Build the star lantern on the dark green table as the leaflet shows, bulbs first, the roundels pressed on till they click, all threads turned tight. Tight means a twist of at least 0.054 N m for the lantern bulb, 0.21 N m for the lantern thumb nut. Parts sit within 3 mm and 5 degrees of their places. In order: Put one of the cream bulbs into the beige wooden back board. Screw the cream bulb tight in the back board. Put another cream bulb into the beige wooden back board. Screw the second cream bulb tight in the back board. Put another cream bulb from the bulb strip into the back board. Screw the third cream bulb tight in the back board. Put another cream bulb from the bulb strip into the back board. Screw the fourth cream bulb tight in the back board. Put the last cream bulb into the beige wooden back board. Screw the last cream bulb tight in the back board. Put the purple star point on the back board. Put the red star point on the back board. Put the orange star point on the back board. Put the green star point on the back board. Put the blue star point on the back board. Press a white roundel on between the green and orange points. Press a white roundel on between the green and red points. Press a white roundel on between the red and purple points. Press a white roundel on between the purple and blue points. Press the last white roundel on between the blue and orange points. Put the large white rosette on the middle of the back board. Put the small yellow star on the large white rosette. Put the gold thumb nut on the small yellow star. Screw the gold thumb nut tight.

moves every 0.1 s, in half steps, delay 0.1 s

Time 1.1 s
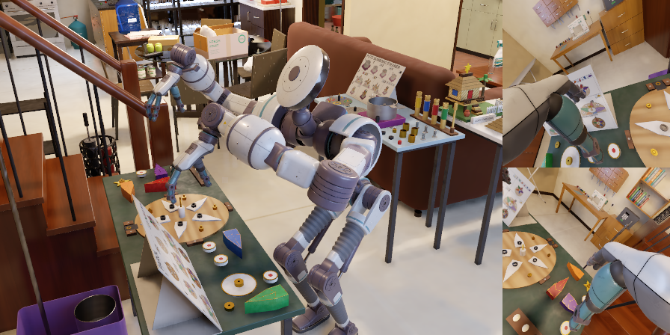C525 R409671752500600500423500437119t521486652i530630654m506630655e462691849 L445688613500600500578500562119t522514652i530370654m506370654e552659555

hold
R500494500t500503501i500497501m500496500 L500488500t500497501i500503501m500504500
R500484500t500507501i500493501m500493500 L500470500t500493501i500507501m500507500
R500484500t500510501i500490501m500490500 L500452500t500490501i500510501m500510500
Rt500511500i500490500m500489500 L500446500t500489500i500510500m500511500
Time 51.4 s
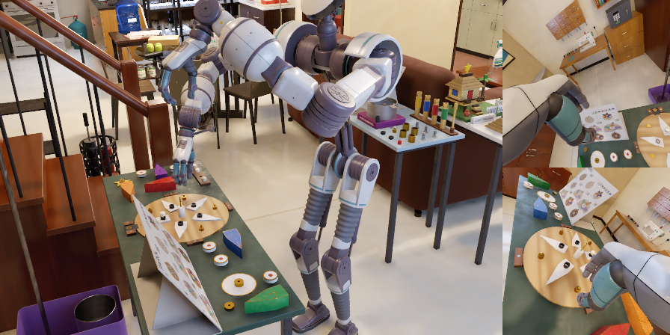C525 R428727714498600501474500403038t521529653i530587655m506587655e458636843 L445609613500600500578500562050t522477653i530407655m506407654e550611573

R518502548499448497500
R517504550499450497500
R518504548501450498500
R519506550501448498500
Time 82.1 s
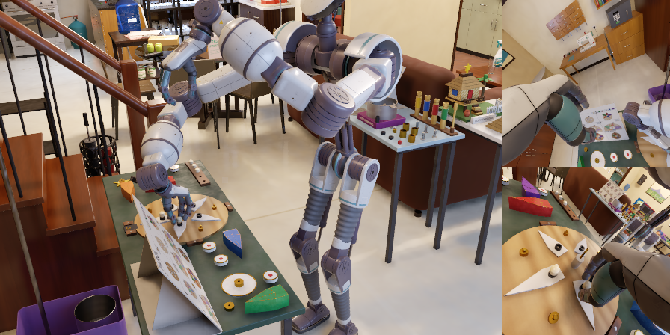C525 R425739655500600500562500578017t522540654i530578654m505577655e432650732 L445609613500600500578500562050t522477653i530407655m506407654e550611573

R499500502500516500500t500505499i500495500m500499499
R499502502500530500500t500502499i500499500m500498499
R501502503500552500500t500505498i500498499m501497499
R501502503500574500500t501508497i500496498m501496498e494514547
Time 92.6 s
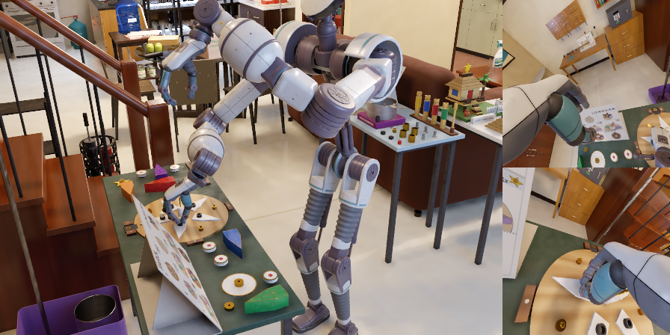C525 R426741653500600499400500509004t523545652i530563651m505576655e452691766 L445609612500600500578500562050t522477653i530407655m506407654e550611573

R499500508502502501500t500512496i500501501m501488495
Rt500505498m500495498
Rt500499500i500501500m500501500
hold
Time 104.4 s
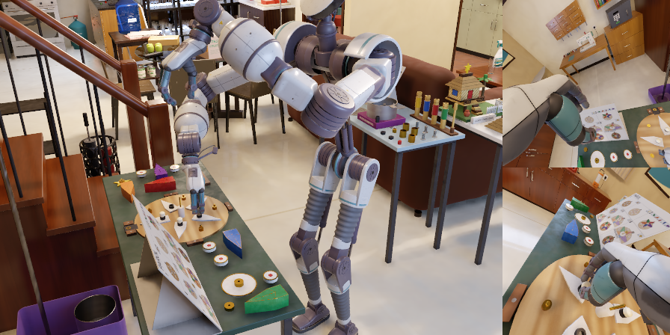C525 R444739669501600501494501400010t522542653i530573654m506572654e444665806 L445609613500600500578500562050t522477653i530407655m506407654e549611573

R501498498499574502500
R499498497499582502500
R499498497499592502500
R499498497501602503500
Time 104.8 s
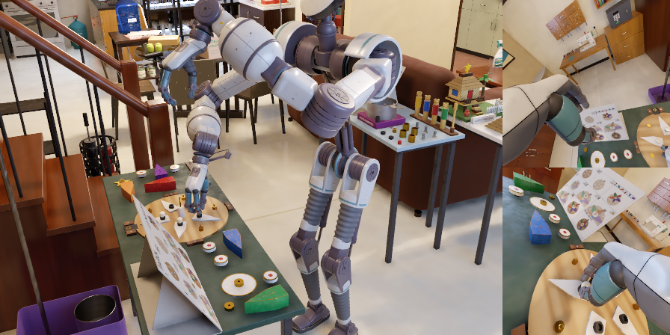C525 R444739669502600500441501419010t522542653i530573654m506572654e452679804 L445609613500600500578500562050t522477653i530407655m506407654e549611573

R497498497501610503500
R497498497501610503500e542590394
R499498497503600503500e532568392
R499498497506576502500
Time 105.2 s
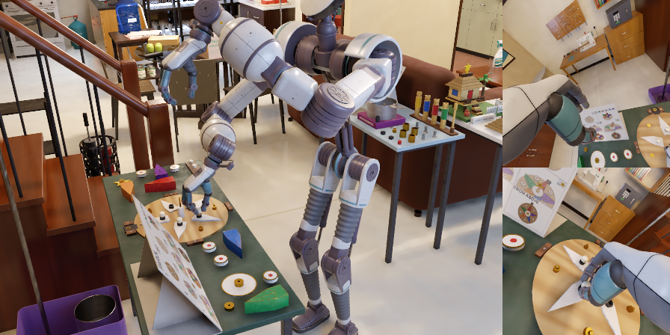C525 R443739668501600498401501485010t522542653i530573654m506572654e461697785 L445609613500600500578500562050t522477653i530407655m506407654e549611573

R501498498504540501500
hold
hold
hold
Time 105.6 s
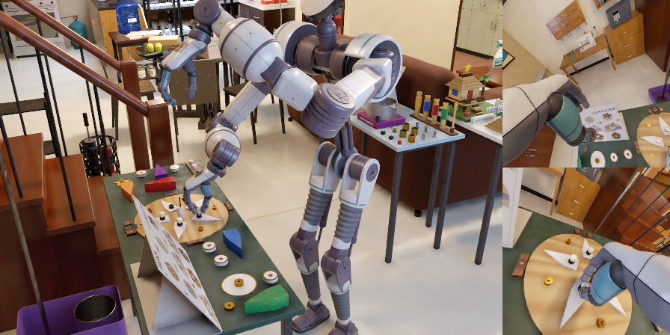C525 R443739668500600499401500510010t522542653i530573654m506572654e463701779 L445609613500600500578500562050t522477653i530407655m506407654e550611573

R500500500t500506499i499497499m500497499
R501502498502498501500t500501500i500499500m500499500
Rt500499500i500501500m500501500
R503502499500494500500
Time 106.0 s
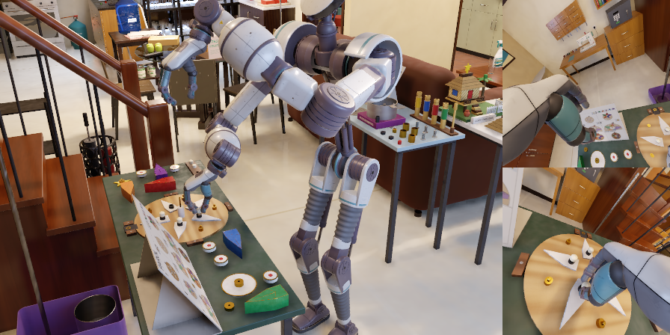C525 R443739668500600500400500509012t522541653i530574654m506572655e463701778 L445609613500600500578500562050t522477653i530407655m506407654e550611573

R502502501500482500500t500499500i500501500m500501500
R502502501500468500500t500499500i500501500m500501500
R502500501500444500500t500496500i500504500m500504500e469454561
R501500503498422499500
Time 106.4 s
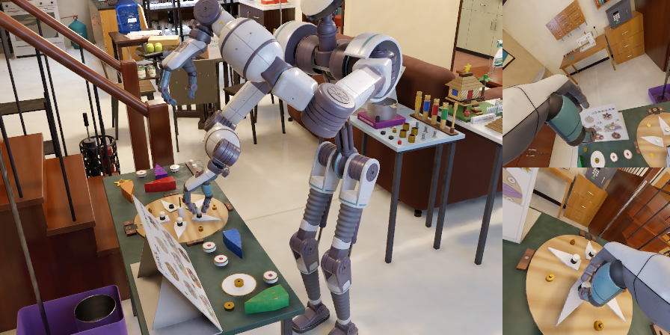C525 R444739668500600501400500491015t522540653i530576654m506574655e460696786 L445609613500600500578500562050t522477653i530407655m506407654e550611573

R500500504498404499500t500498500m501503500e455412598
R502500505498394499500m500503500
R500498504496398499500t499500500
R500498504497404497500
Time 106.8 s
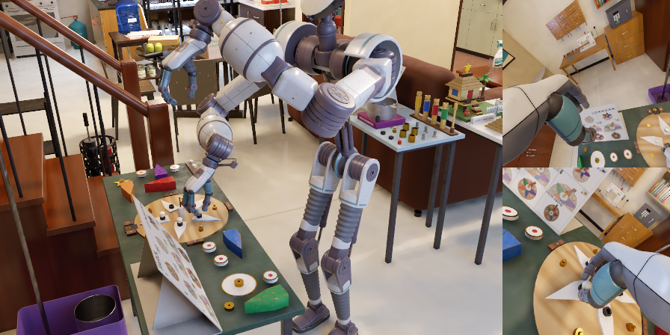C525 R444740668498600502430500428021t522537653i530579654m506579655e451678803 L445609613500600500578500562050t522477653i530407655m506407654e550611573

R499498504497414497500
R495496502497424497500i499501501
R495498502497432497500
R495498502499436497500t500499500
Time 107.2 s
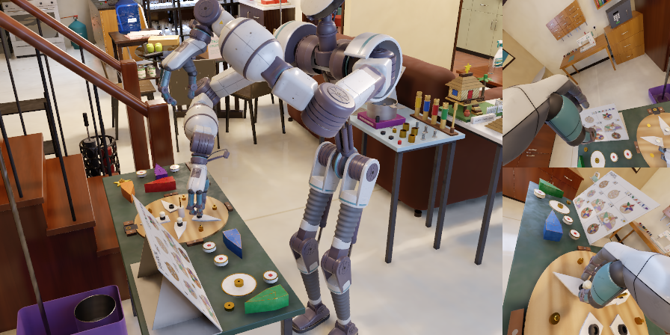C525 R444739669498600501484501401022t521537653i530579655m506580655e444664806 L445609613500600500578500562050t522477653i530407655m506407654e550611573

R497500501499436497500e468458477
R496498500501436498500
R494498500501436498500e476478463
R496498500501432498500
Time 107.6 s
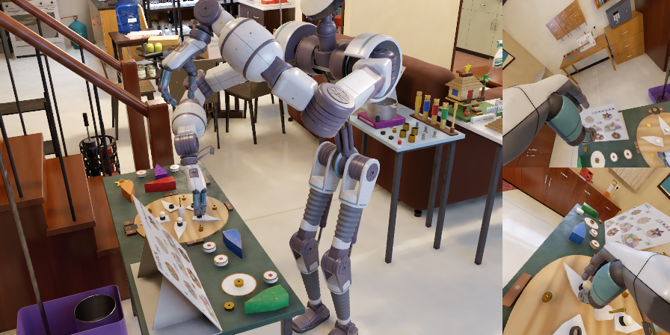C525 R443739670498600500531501405023t521536653i529580655m506580655e438657801 L445609613500600500578500562050t522477653i530407655m506407654e549611573

R496498499501424498500
R498502499503420497500
R497500497503410499500
R497498497503396499500e477508394
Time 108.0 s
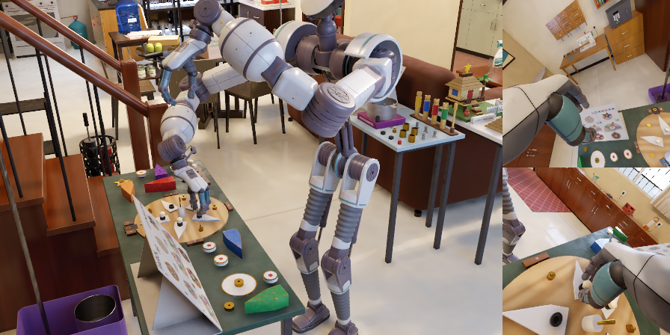C525 R443739670499600499577500437023t521536653i529580655m506580655e435659788 L445609613500600500578500562050t522477653i530407655m506407654e550611573

R497498497504388500500
R496498494504386501500
R496498494506386502500e488490379
R498498495506388502500
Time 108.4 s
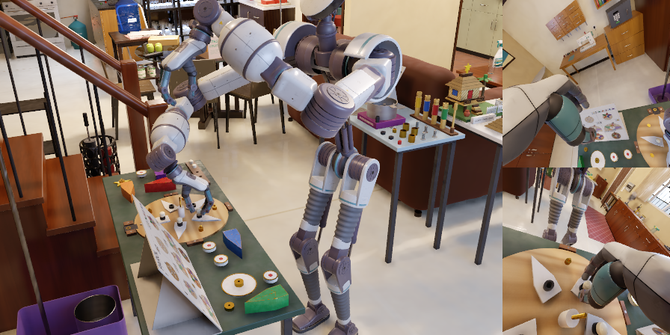C525 R442739669500600498599500513023t521536653i529580655m506580655e431659764 L445609613500600500578500562050t522477653i530407655m506407654e549611573

R500496496506400502500e491470404
R501498496506418502500
R497496497503444503500
R501500498504468501500
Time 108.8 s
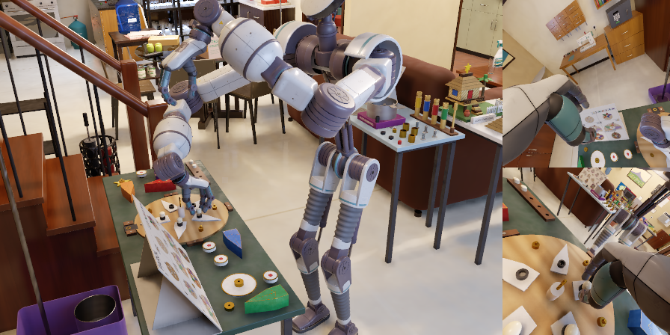C525 R442739668501600499569500572023t521536653i529580655m506580655e430655750 L445609613500600500578500562050t522477653i530407655m506407654e550611573

R500498500504486501500
hold
hold
hold
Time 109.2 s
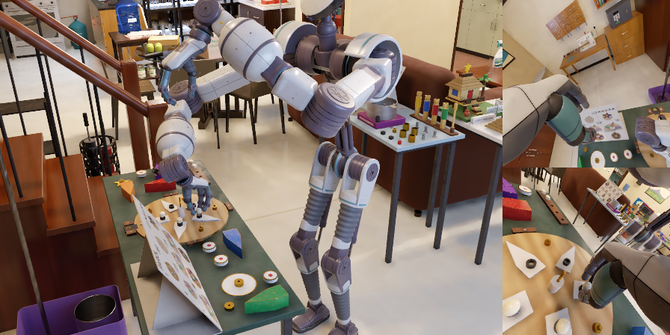C525 R442739669500600500562500579023t521536653i529580655m506580655e430655748 L445609613500600500578500562050t522477653i530407655m506407654e550611573

Rt500502501i500495500m500497500
Rt500504501i500493500m500495500
R498502499498502499500t500504500i500493499m500495500
R498502499498506499500t500506500i500493500m500494500
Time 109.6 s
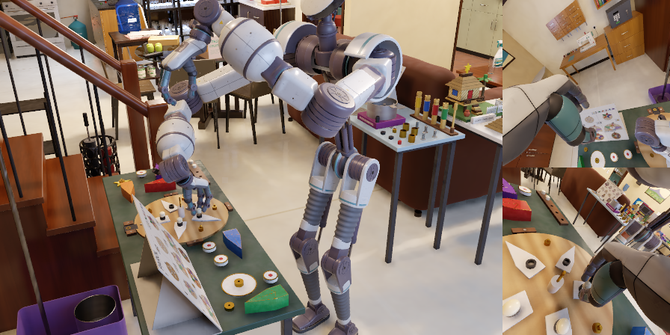C525 R442739669500600500562500578016t521539654i529574655m506576655e430655748 L445609613500600500578500562050t522477653i530407655m506407654e550611573

R500500500500516500500t500506499i500498499m500499499
R500500500500530500500t500501499i500498499m500499499e498500516
R499502502500552500500t500505498i500496498m500498498
R501500503500572500500t501508497i500493498m500496499
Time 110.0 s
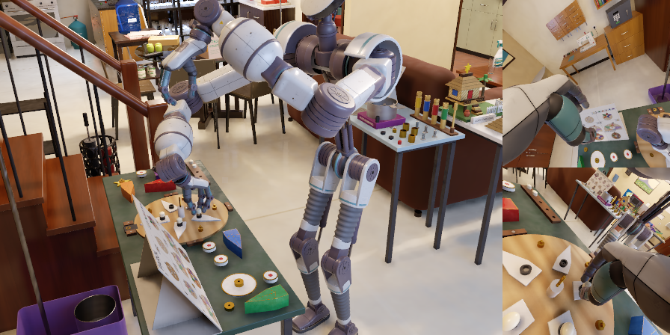C525 R442739669500600500579500562013t521541653i530573655m506575654e430656752 L445609613500600500578500562050t522477653i530407655m506407654e549611573

R501500503498592499500t501511497i500491497m500495498e503512579
R502500505498608499500
R502500505496614499500t501511497e510506616
R503500503496614499500t502511497
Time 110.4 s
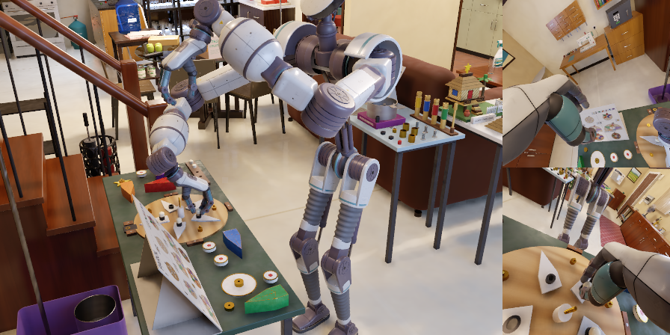C525 R442739669499600501600501492010t521542653i530570654m505574654e431658771 L445609613500600500578500562050t522477653i530407655m506407654e550611573

R503500503496612499500i500494498e517494619
R503500503496606499500
R503500503494594498500
R504500501494580500500
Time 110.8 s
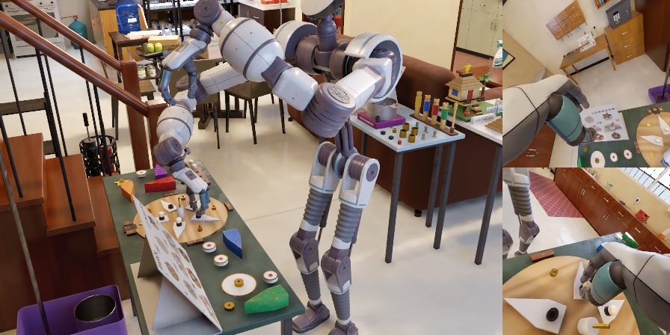C525 R443739669500600502565502424010t521542653i531570654m505574654e435656792 L445609613500600500578500562050t522477653i530407655m506407654e550611573

R504498501496574500500
R504498500496570499500e524512555
R504498500496566499500e535538548
R502498501497564501500i499494498m501494498
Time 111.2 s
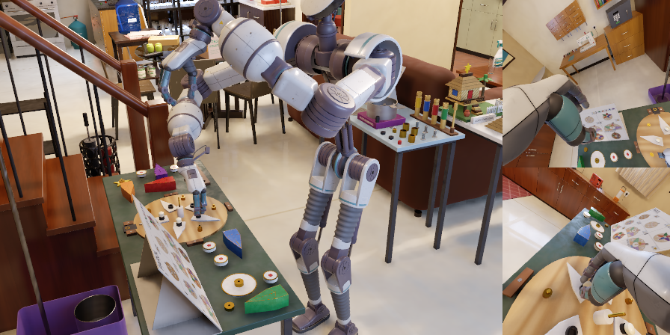C525 R443739669501600501519501402009t521543653i531570654m505575654e440659803 L445609613500600500578500562050t522477653i530407655m506407654e549611573

R502498501497564501500
R503500499497566501500
R503500499499568502500
R500498500499570502500
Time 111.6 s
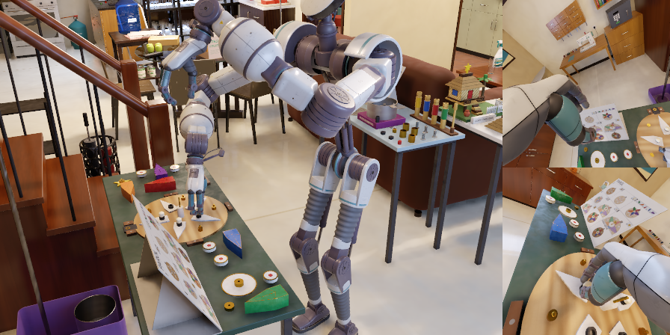C525 R444740669501600500471501404009t521543652i530571654m506575655e445667807 L445609613500600500578500562050t522477653i530407655m506407654e550611573

R501500498499580502500
R499500497501594503500
R499498497501606503500
R499498497501612503500e548602407
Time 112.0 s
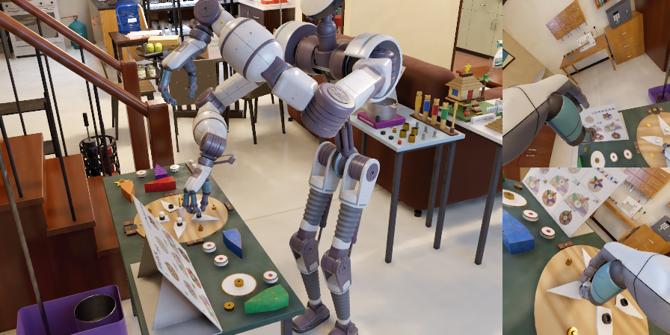C525 R444740668502600499418501443009t522543653i530571654m506575655e454685799 L445609613500600500578500562050t522477653i530407655m506407654e550611573

R498500499504608501500e535580396
R498498499504596501500
R500498500503568503500e525546422
R502498501503532503500
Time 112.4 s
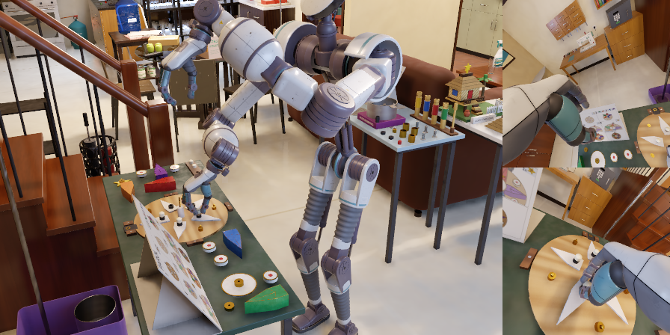C525 R443740668501600498400501507009t522543653i530571654m506574654e462699781 L445609613500600500578500562050t522477653i530407655m506407654e549611573

hold
R501498503
hold
Rt500505499i500497499m500497499
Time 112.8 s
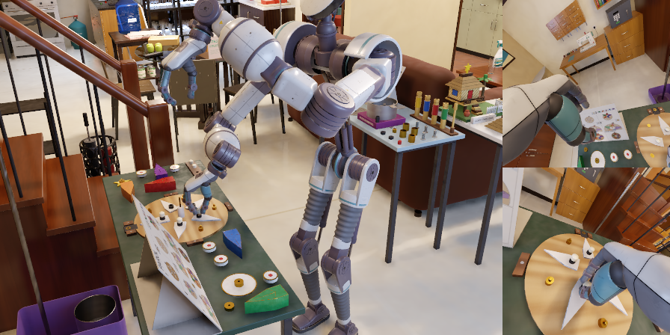C525 R443740668500600499401500510009t522543653i530571654m506574654e462700779 L445609613500600500578500562050t522477653i530407655m506407654e549611573

Rt499500500i500499500m500499500
R501498503502498501500t500499500i500501500m500501500
R501498503503496499500
R501498503501488498500t500499500i500501500m500501500
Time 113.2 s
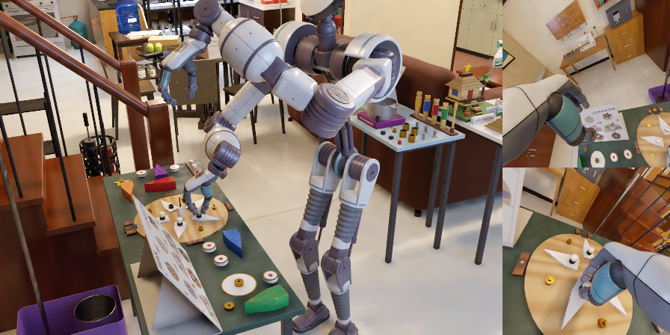C525 R443740668500600500400500509012t523541653i531572655m505576655e461700779 L445609613500600500578500562050t522477653i530407655m506407654e549611573

R501498503500476500500i500501500m500501500
R501500503499456502500t500495500i500504500m500505500
R503500503500432500500i500505499
R502500505500412500500t500497500m500503500e458420591
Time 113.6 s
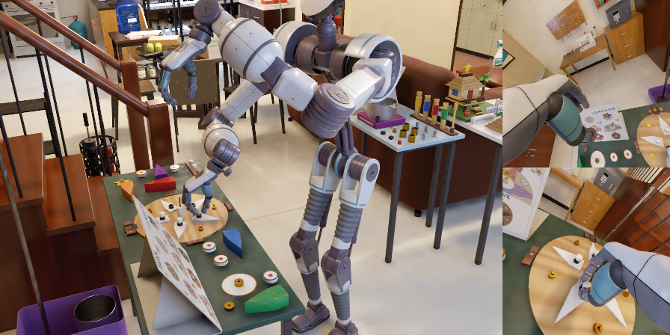C525 R444740668500600501403500477020t522538653i531576654m505580655e458693788 L445609613500600500578500562050t522477653i530407655m506407654e549611573

R502498505498396499500i500503500
R500498504498394499500t499500500i499502501
R500498504496400499500
R500500504497408497500
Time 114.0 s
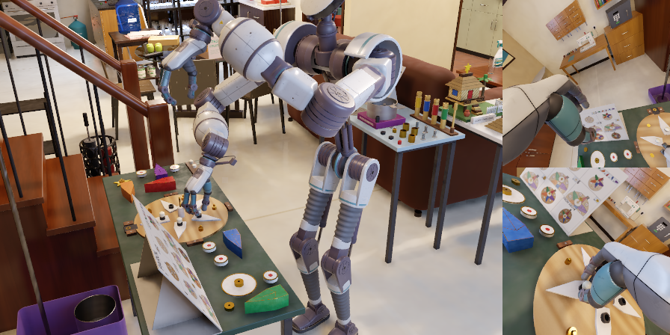C525 R444740669498600502444500417023t522537653i530579655m505580655e449675804 L445609613500600500578500562050t522477653i530407655m506407654e550611573

R499498504497418497500
R497498503499428497500
R497498503499432497500
R497498501499434497500
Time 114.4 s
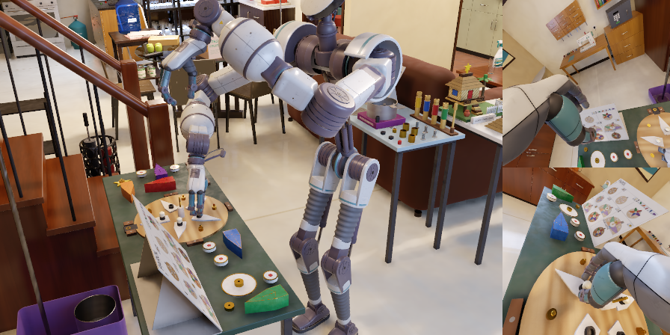C525 R444740669499600501496501400023t522537653i530579655m505580655e442662805 L445609613500600500578500562050t522477653i530407655m506407654e550611573

R497498503499436497500e469456475
R497500501499436497500
R496498500501434498500
R497500501501428498500
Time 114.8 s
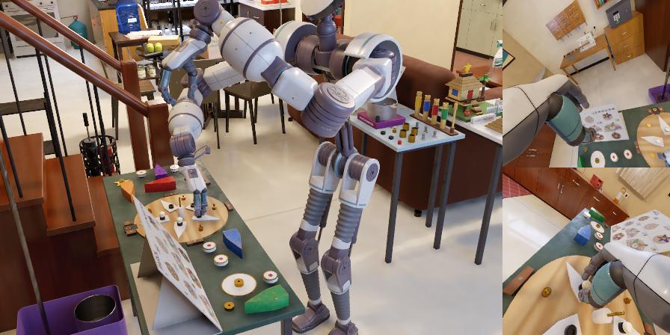C525 R443740670499600500542501409023t522537653i530579655m505580655e437656799 L445609613500600500578500562050t522477653i530407655m506407654e550611573

R496498499501422498500
R496500499503414499500e482510422
R499500497503400499500
R497500497502390501500
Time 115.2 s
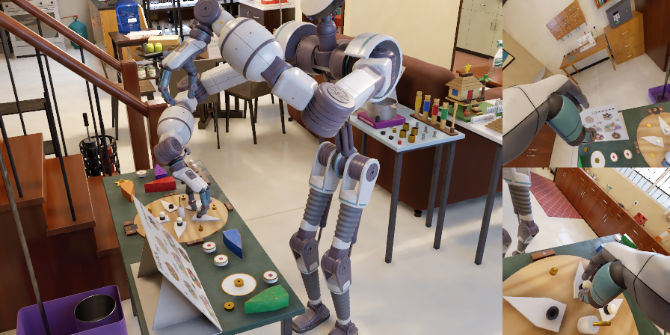C525 R442739670499600499588500453023t522537653i530579655m505580655e434658784 L445609613500600500578500562050t522477653i530407655m506407654e550611573

R498500495504388501500e481502379
R498498495504386501500
R498496495504386501500e488486383
R500498496506392502500e490474395
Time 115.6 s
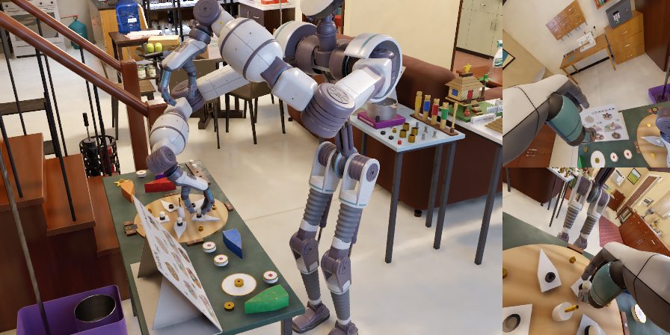C525 R442739669500600498594500533023t522537653i530579655m505580655e431658762 L445609613500600500578500562050t522477653i530407655m506407654e549611573

R500498496506408502500
R500498496504428501500e496478438
R501500498504456501500
R501498498503478503500
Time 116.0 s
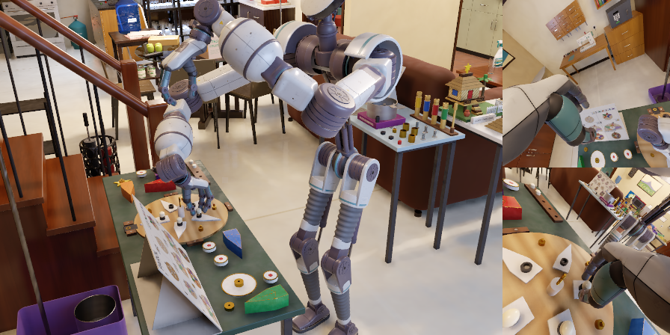C525 R442739668500600499565500576023t522537653i530579655m505580655e430653749 L445609613500600500578500562050t522477653i530407655m506407654e550611573

R499502502502490501500
R500500500
hold
hold
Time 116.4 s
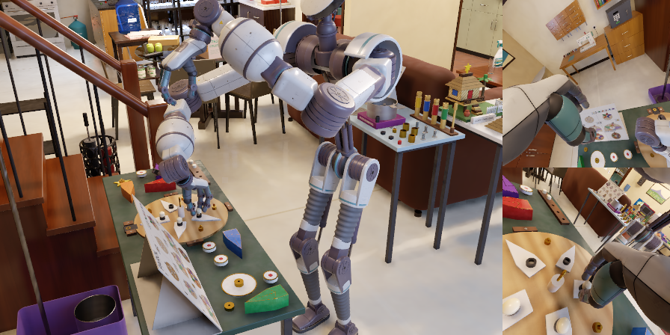C525 R442739669500600500561500579023t522537653i530579655m505580655e430653748 L445609613500600500578500562050t522477653i530407655m506407654e550611573

Rt500502501i500496500m500496500
R500500500499502502500t500504501i500494500m500494500
R499500502499504502500t500505500i500494500m500494500
R499500502500508500500t500506499i500498499m500494499
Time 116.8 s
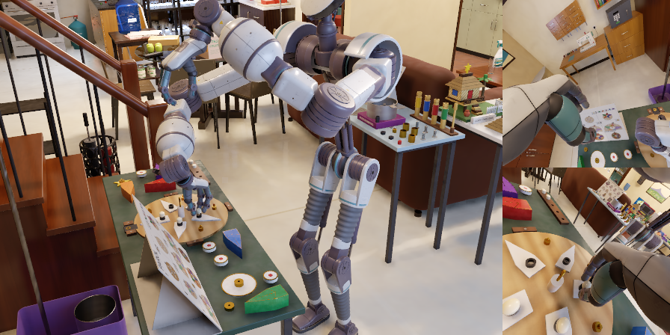C525 R442739669499600500562501578015t522540654i530575655m505576655e430653748 L445609613500600500578500562050t522477653i530407655m506407654e550611573

R500500500500516500500t500506499m500499499
R500502500500530500500t500502499i500497499m501498499
R499502502500552500500t500506499i500493499m501497499
R500502504499572497500t500509497i500490498m501495498e500510554
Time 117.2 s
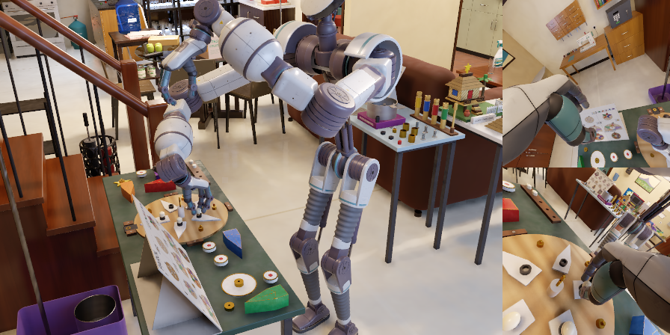C525 R442739669499600501579500562012t522542653i530574655m506575655e430655752 L445609613500600500578500562050t522477653i530407655m506407654e550611573

R500502504498592499500t501511497m500494498
R501502503498608499500
R501502503496614499500e509506613
R503502503496614499500
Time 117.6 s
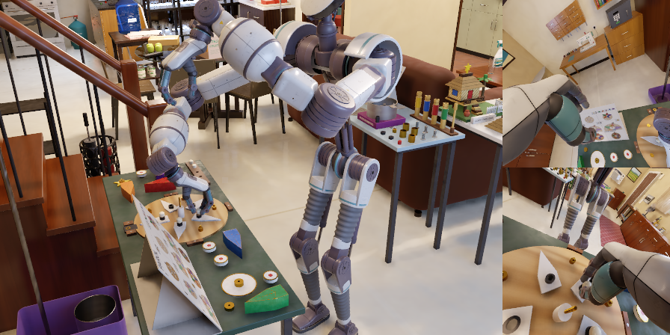C525 R442739669499600501600501491010t521542653i530572655m506574655e431657771 L445609613500600500578500562050t522477653i530407655m506407654e550611573

R503502503496610499500
R503502503494606498500e518488611
R501500503494592500500
R501500503496578500500
